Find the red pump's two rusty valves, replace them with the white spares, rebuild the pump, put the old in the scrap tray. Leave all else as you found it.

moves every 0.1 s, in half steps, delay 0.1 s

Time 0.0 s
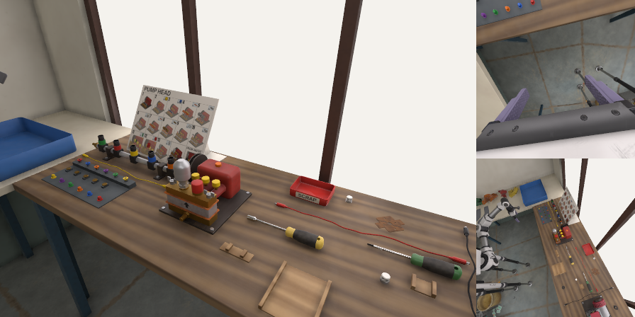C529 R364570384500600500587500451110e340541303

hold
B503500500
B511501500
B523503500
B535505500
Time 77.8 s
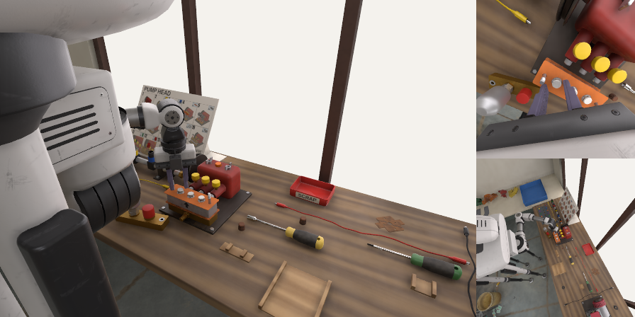C529 R455620428500600500598500521030e375561387

R435476480500530500500
R429482477500534500500
R428482477499534502500
R426484476497532501500
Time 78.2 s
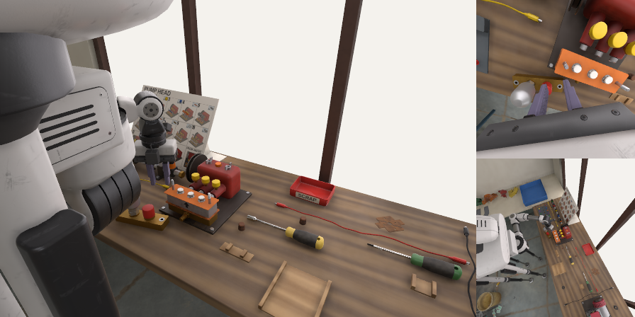C529 R441616423500600501600500498030e366558372

R428484477497532501500
R427484479499532502500
R439490481500528500500
R460504487500520500500
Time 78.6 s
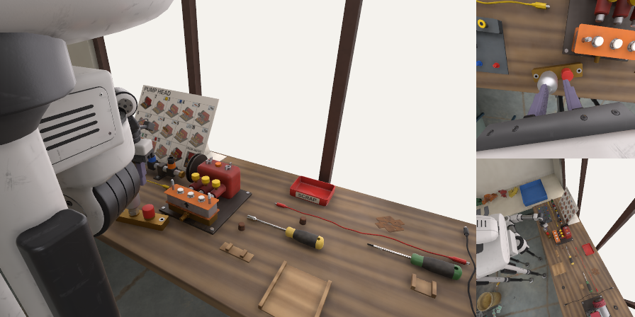C529 R428613420500600500597500478030e362557360

R479512494
R492512499499504502500
R498506499
hold
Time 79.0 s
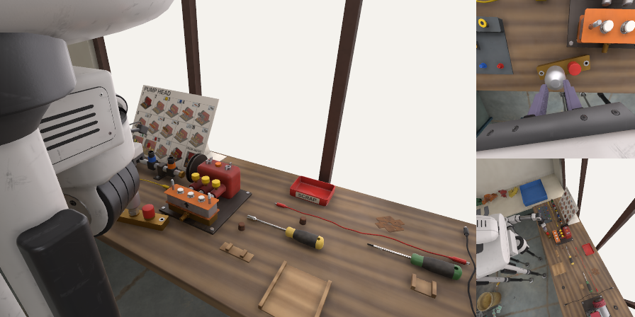C529 R424615418500600500596500471030e360558354

hold
R500500500500500500540
R500500500500500500540
R500500500500500500540
R500500500500500500540
R500500500500500500537
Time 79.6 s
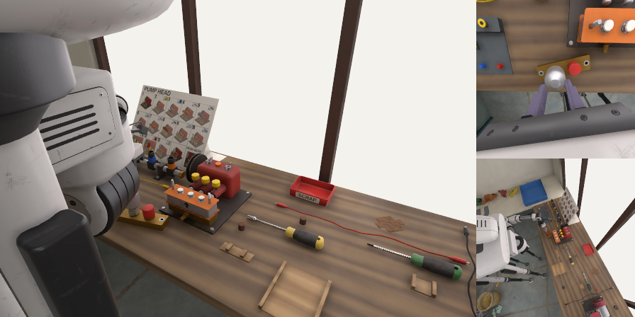C529 R424615418500600500596500471042e360558354

hold
hold
hold
R500510500e498512499
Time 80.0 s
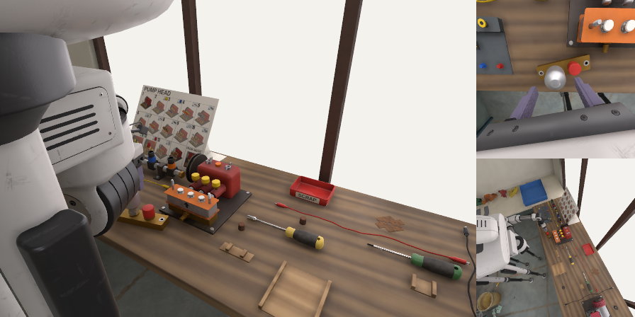C529 R424615418500600500596500471072e360558354

R500530500
R500548500
R500560500
R500558500
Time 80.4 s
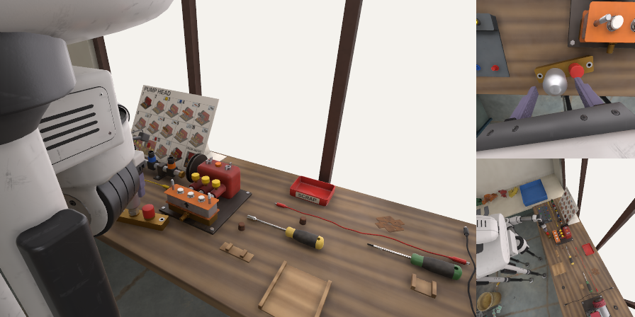C529 R424624418500600500596500471072e360563354

R500544500
R500526500
hold
hold
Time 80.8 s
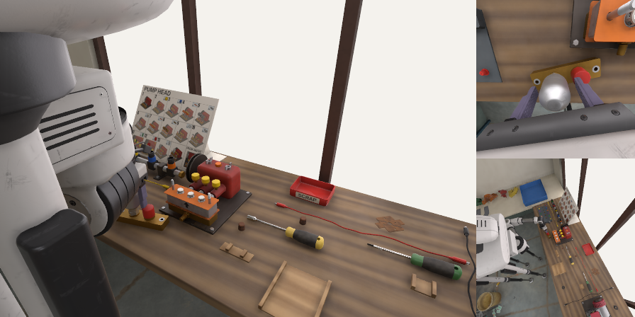C529 R424630418500600500596500471072e361566354

hold
R500500500500500500466
hold
hold
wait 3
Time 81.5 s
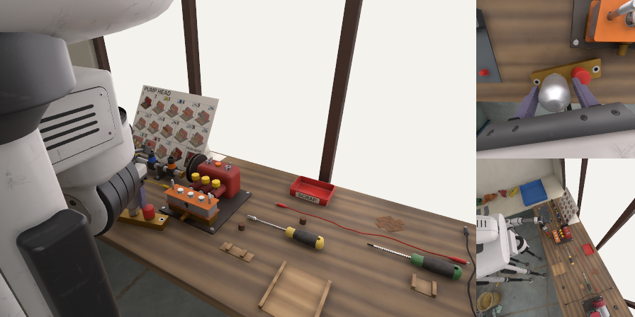C529 R424630418500600500596500471050e360566354

R500500500
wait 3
R500478500
R500454500e497484497
R502424501
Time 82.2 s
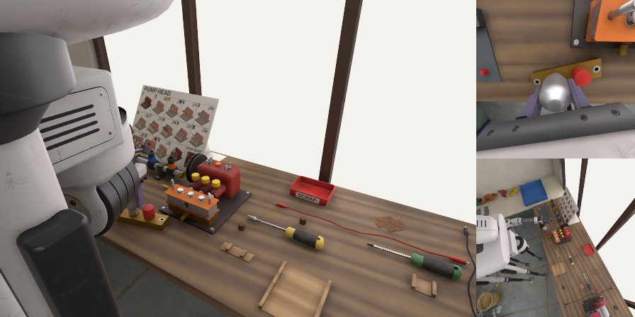C529 R423628418499600500596501471047e360565354

R503400499
R506396500
R514402503501502498500
R533418508501506498500
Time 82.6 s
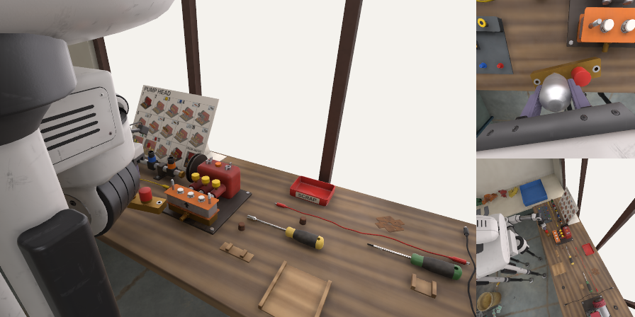C529 R424610418499600500596500471047e361555355

R555432512501510498500
R573454517501514498500
R583474519501516498500
R587488518501516498500
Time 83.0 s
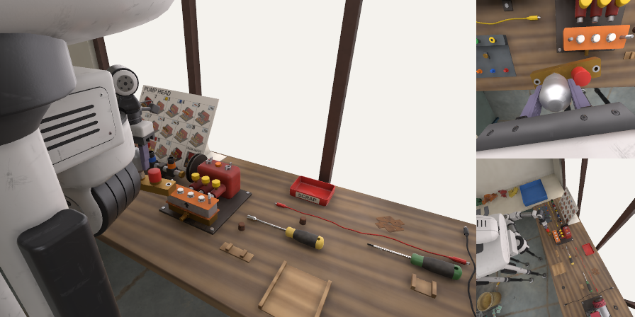C529 R436599421499600500593501463047e366549369

R587492518499518497500
R585492518499516497500
R579492517501514498500
R558500511501510498500
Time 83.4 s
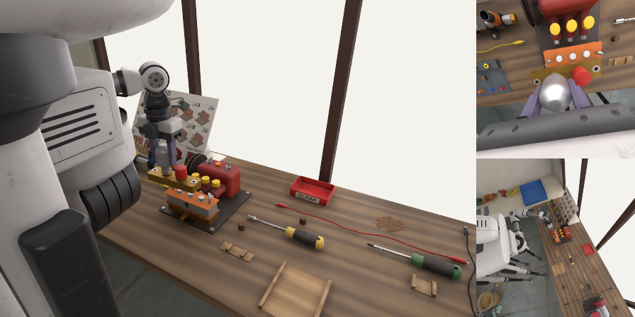C529 R454599425499600500588500452047e376547386

R532508506501508498500
R510506502
hold
hold
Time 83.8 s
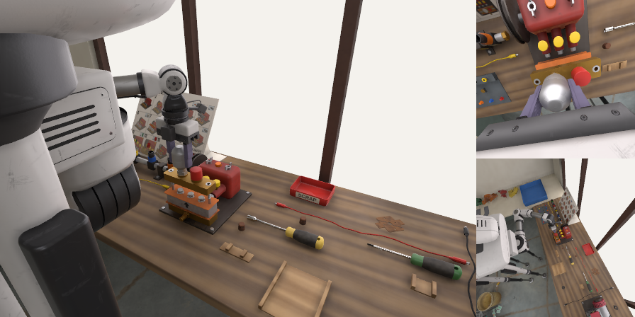C529 R461601426499600501585501448047e378548390

R501490498
R501492498499500497500
hold
hold
R501492498
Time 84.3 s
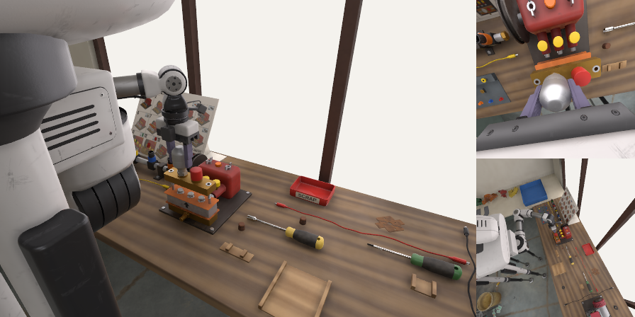C529 R461601426500600500585500448047e378548390

R501494496499500497500
R501498496
R501502498
R500502500
R500502500
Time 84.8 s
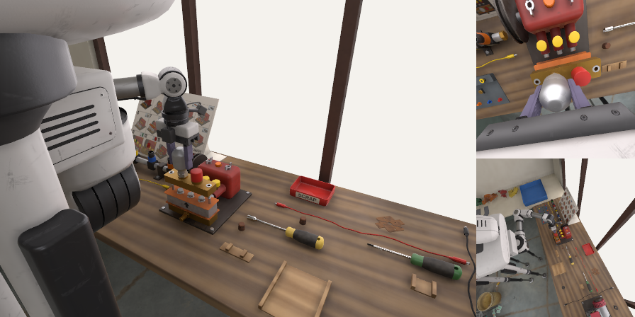C529 R461603426500600500585500448047e378549390

R501502498
R501504498
R501502498
R501502498
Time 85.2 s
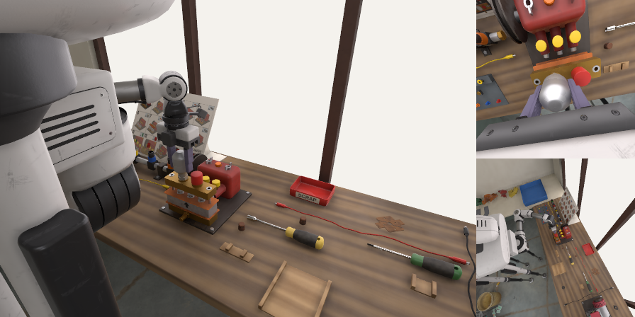C529 R461605426500600500585500448047e378550390

R501502498
R501504498
R501502498
R501502498
